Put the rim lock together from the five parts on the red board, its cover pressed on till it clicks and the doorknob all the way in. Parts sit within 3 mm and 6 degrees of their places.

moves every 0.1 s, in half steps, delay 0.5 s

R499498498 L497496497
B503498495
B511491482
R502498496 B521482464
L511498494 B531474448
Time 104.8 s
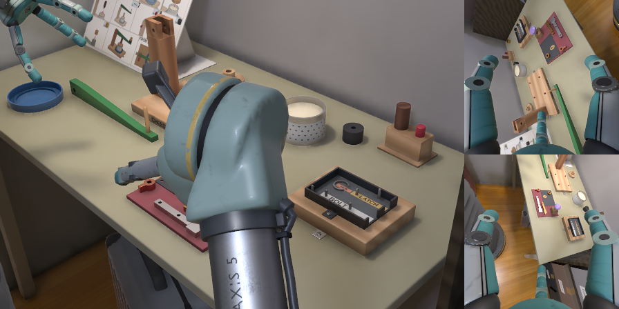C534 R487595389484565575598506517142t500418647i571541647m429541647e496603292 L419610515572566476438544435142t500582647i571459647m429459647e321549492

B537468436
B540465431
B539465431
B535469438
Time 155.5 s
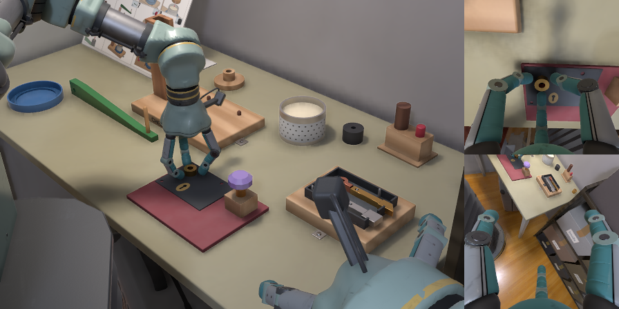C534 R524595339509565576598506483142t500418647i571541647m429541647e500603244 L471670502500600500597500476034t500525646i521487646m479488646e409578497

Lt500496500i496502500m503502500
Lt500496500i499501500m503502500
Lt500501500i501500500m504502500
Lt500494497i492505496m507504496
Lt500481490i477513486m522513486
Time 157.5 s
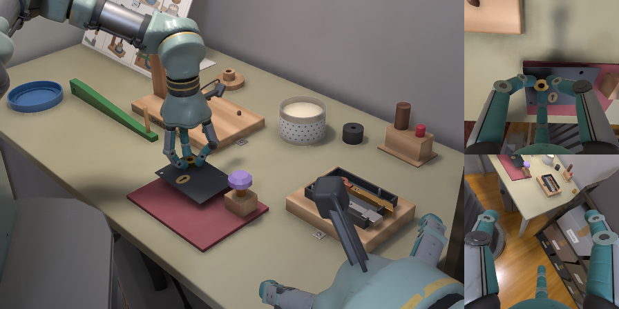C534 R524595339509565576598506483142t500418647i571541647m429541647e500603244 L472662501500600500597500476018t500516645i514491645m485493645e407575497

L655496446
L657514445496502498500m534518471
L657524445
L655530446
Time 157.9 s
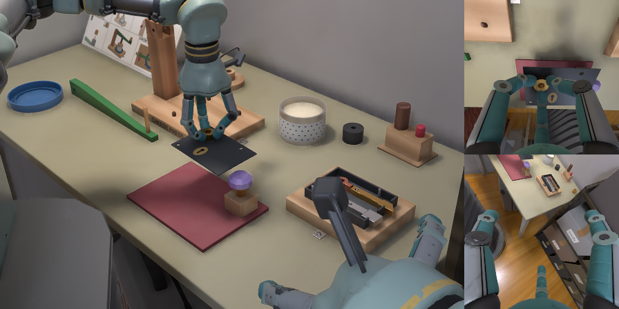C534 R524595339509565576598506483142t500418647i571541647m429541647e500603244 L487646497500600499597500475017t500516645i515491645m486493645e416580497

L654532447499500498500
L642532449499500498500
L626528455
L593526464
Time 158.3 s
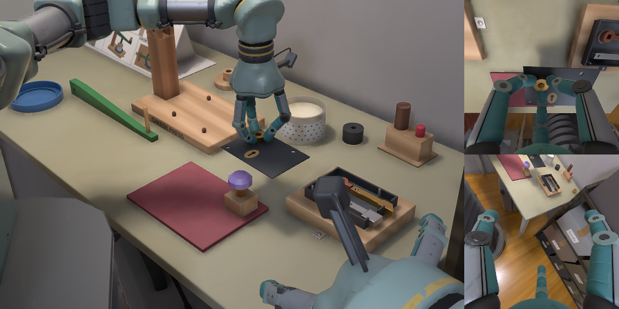C534 R524595339509565576598506483142t500418647i571541647m429541647e500603244 L510648490500600496597499475017t500516645i515491645m486493645e439589493

L562522477
L531516487
hold
hold
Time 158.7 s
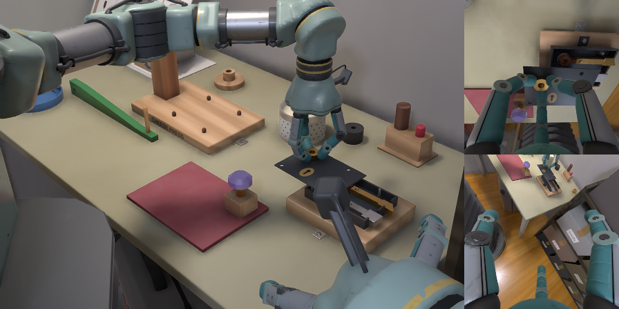C534 R524595339509565576598506483142t500418647i571541647m429541647e500603244 L533653483500600495597499475017t500516645i515491645m486493645e462594483

hold
hold
hold
hold
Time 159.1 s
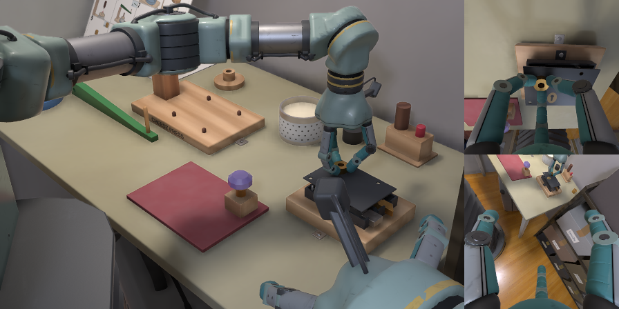C534 R524595339509565576598506483142t500418647i571541647m429541647e500603244 L541657480500600496597498475017t500516645i515491645m486493645e470595477

hold
L497496497499498498500
L499500496499496498500
L499504496499494498500
L499508496
L497510497
L497510497
L496508498
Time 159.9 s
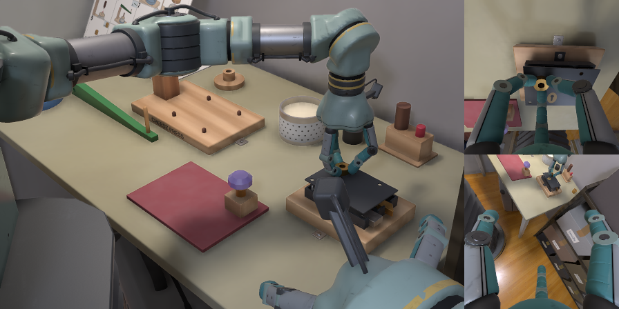C534 R524595339509565576598506483142t500418647i571541647m429541647e500603244 L541657480501600495597498475017t500516645i515491645m486493645e470596477

hold
hold
hold
L499496498
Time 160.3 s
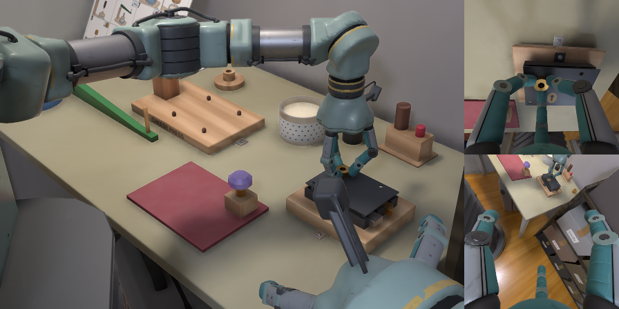C534 R524595339509565576598506483142t500418647i571541647m429541647e500603244 L541659479501600495597498477017t500516645i515491645m486493645e470597477

hold
L499498498t500484492i481513488m519510488
Lt500501500i499500500m501500500
Lt500502500i501499500m499499500
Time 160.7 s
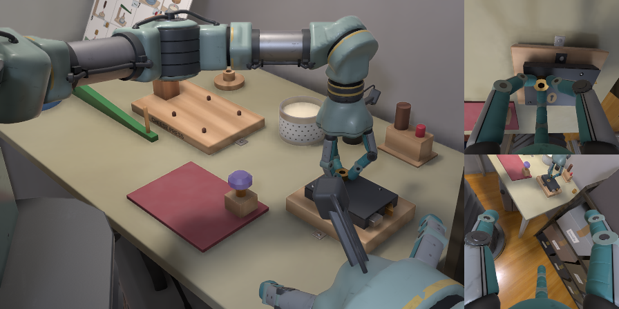C534 R524595339509565576598506483142t500418647i571541647m429541647e500603244 L541660479502600495597497477017t500516645i515492645m486493645e470597477

Lt500502500i502499500m498499500
Lt500503500i503499500m498499500
Li503499500m498499499
hold
Li503499501
Lt500501500m499500500
L497496500
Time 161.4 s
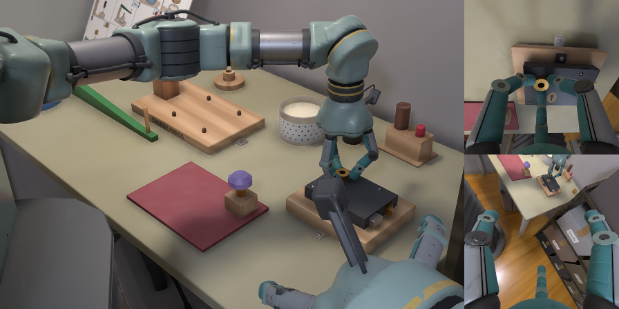C534 R524595339509565576598506483142t500418647i571541647m429541647e500603244 L541660479502600495597497477024t500520646i517490645m484490646e470597477

Li503499501
L497494500
L497492500i503498501
hold
Li500499501m499499501
L497496497t500502500m498498501
Lt500502501i500500501m497498502
Lt500502501m497498501
Lt500502501
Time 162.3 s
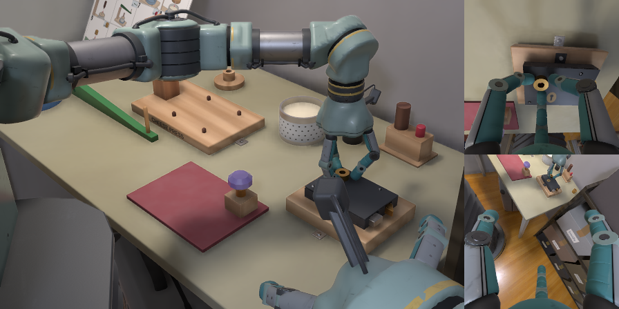C534 R524595339509565576598506483142t500418647i571541647m429541647e500603244 L541660479501600495597497477028t500522646i521489645m482490645e470597477

L499486496500496500500
L499470493500492500500
L502464480501476502500
L502474465505456503500
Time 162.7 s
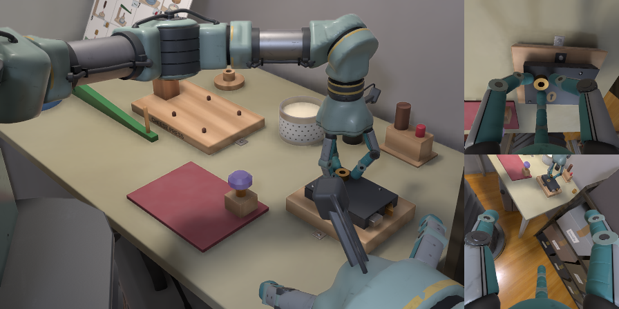C534 R524595339509565576598506483142t500418647i571541647m429541647e500603244 L541660479502600495597497477031t500523646i521488646m480489646e470597477

L503490451507440505500
L504504445507436505500
L502514452505444503500
L501520463504462502500
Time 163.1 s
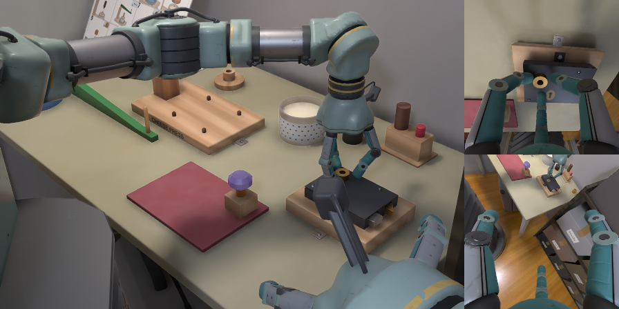C534 R524595339509565576598506483142t500418647i571541647m429541647e500603244 L541657479502600495598497481034t500525647i521488647m479488646e470596477

L498518476503478500500
hold
L498504494
hold
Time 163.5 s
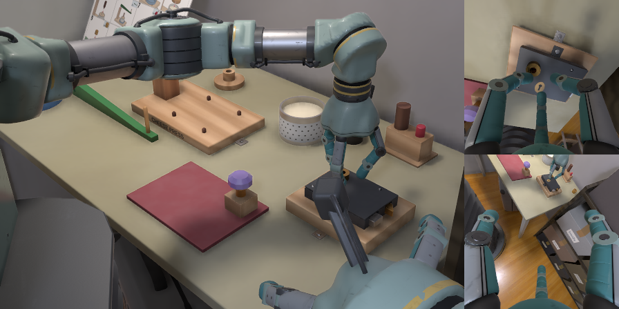C534 R524595339509565576598506483142t500418647i571541647m429541647e500603244 L542657472500600499599500511034t500525647i521488647m479488646e471597476

hold
hold
hold
hold
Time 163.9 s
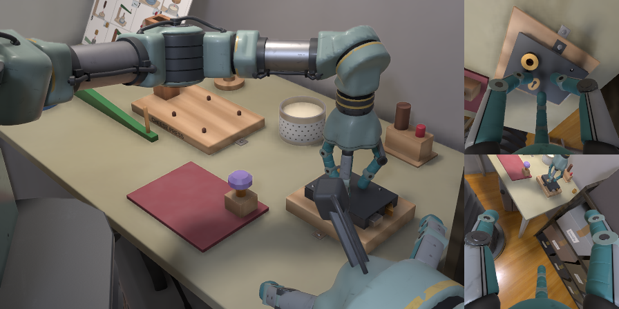C534 R524595339509565576598506483142t500418647i571541647m429541647e500603244 L542659469500600500598500521034t500525647i521488647m479488646e472599475

L497498500
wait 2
L497500500
L497506500
L497510500
L497514500
L497520500
L497526500i501500500
L497530500
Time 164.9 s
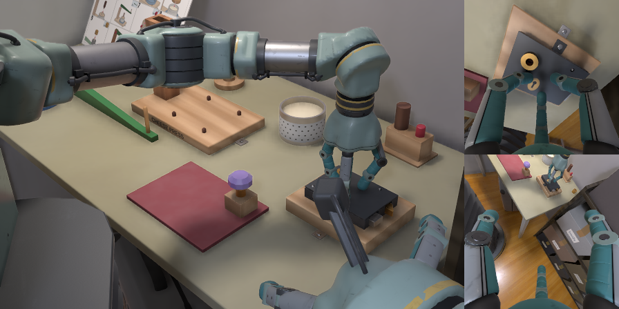C534 R524595339509565576598506483142t500418647i571541647m429541647e500603244 L542660469500600500598500521034t500525647i521488647m479488646e472599475

L497532500
L496534498i500500501
L496536498t500500501
L496538498t500495498i494504498m506504498
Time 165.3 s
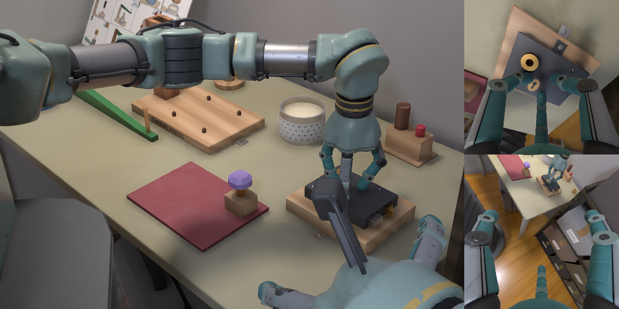C534 R524595339509564576598506483142t500418647i571541647m429541647e500603244 L542660469501600500598499521034t500525646i521488646m479487646e472600474

Lt500490496i488508495m512508495
Lt500487495i484510493m516511493
Lt500485494i483511491m517511491
Lt500490497i491506495m509506495
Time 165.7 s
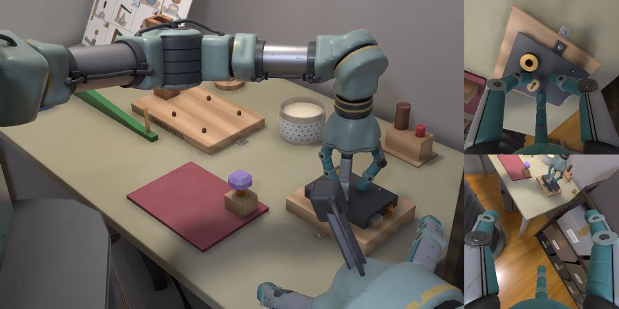C534 R523595338509564576598506483142t500418647i571541647m429541647e500603244 L542660469501600500598499521034t500524646i522487645m479487645e472600474

Lt500510505i514492507m486492507
Lt500515508
Lt500517509m486491507
Lt500516508i512492506m488492506
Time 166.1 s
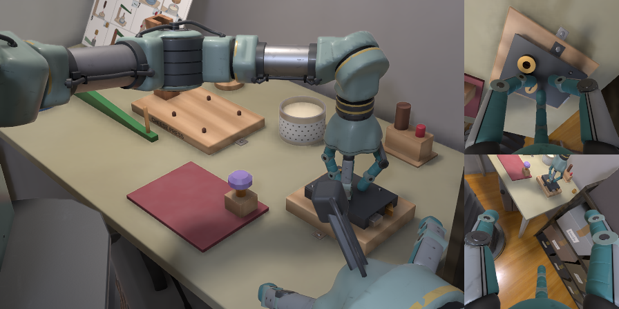C534 R524595338509564576598506483142t500418647i571541647m429541647e500603244 L544661469503600501598497521011t500517642i510494641m490494641e472601474

L487512500498500504500t500524506i519488505m481487505
L484478503502498499500t500528505i522486504m478485504
L468460506505496488500t500530505i523485504m477485504
L442454509512492474500t500524502i518487502m481488502
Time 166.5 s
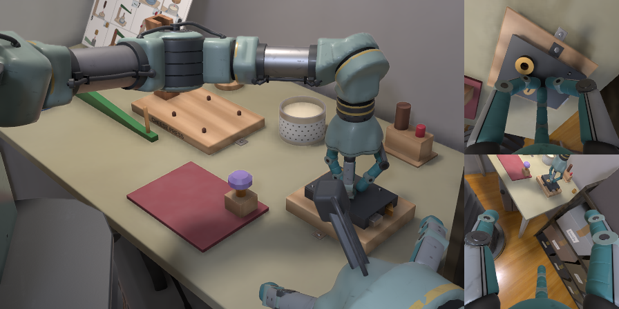C534 R523595338509564576598506483142t500418647i571541647m429541647e500603244 L543661469503600501598497521016t500518643i513493642m487494642e471601474

L417454509518490462500t500498499i504497500m494497500
L388460510517486458500t500487498i494504500m506504500
L366466510514482460500t500485498i491506499m509506499
L354468512497480481500m508505499
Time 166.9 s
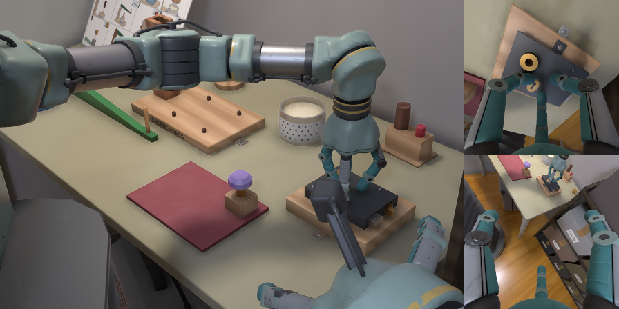C534 R524595338509564576598506483142t500418647i571541647m429541647e500603244 L542660469503600501598497521052t500537648i528484646m473484646e469600476

L351470518479480512500t500496499i496503499
L358472517464482538500
L371478517458486550500i499501500
L394484513462490545500
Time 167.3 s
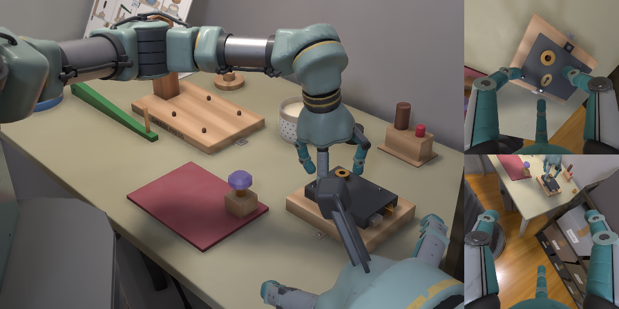C534 R524595339509565576598506483142t500418647i571541647m429541647e500603244 L531654471520597510594478526066t500540648i535479647m464479647e448600488

L424494509474494532500
L451500504486496517500
hold
hold
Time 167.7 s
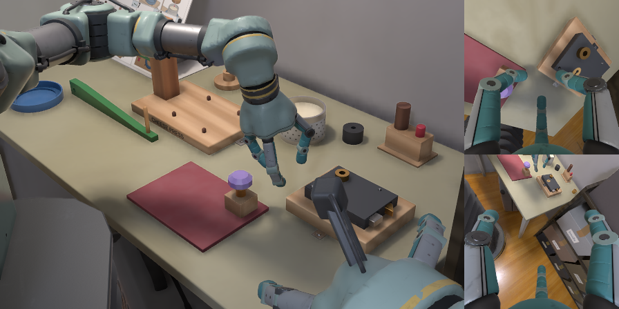C534 R524595339509565576598506483142t500418647i571541647m429541647e500603244 L509650474516599504591484537053t500534647i530483646m470483646e431592494

hold
hold
hold
hold
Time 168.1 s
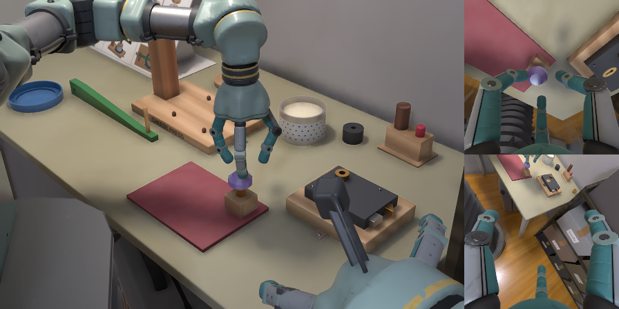C534 R524595339509565576598506483142t500418647i571541647m429541647e500603244 L497650475500600490591504541053t500534647i530483646m470483646e427590495

hold
L497508497
L498520494
L498532494
L498538494
L498534494
L498528494
